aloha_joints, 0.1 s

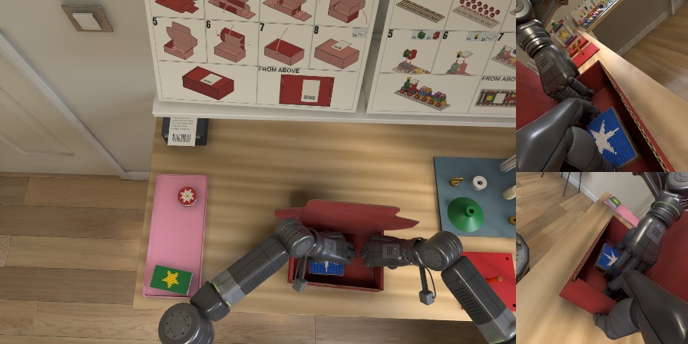R joints 79 26 -74 70 96 -70 -52, 562 -76 26, 0 -9 -100, 1 100 -9, 5, tips 14 36 123, 21 55 124, 5 56 124, -13 57 122, -28 57 110. L joints 73 27 -69 75 92 -66 -45, 552 50 19, 0 0 -100, -9 100 0, 88, tips 16 8 124, 21 -94 125, 4 -95 125, -13 -95 121, -28 -89 109. Torso joints 208. Base. Camera 369 202 1163, 33 6 -94, 16 -99 -1
[1.282, 0.463, -1.209, 1.311, 1.613, -1.145, -0.794, 0.91, 0.016, 0.008, 0.124, 0.021, -0.094, 0.125, 0.004, -0.095, 0.125, -0.013, -0.095, 0.121, -0.028, -0.089, 0.109, 1.376, 0.458, -1.299, 1.230, 1.684, -1.219, -0.909, 0.05, 0.014, 0.036, 0.123, 0.021, 0.055, 0.124, 0.005, 0.056, 0.124, -0.013, 0.057, 0.122, -0.028, 0.057, 0.110, 0.208, 0.000, 0.000, 0.000]

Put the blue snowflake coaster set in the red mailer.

[1.275, 0.463, -1.209, 1.307, 1.610, -1.142, -0.800, 0.90, 0.016, 0.009, 0.124, 0.021, -0.095, 0.125, 0.004, -0.096, 0.125, -0.013, -0.096, 0.121, -0.028, -0.089, 0.109, 1.368, 0.456, -1.304, 1.226, 1.682, -1.216, -0.911, 0.00, 0.016, 0.056, 0.115, 0.020, 0.048, 0.121, 0.004, 0.053, 0.122, -0.012, 0.053, 0.120, -0.027, 0.056, 0.109, 0.208, 0.000, 0.000, 0.000]
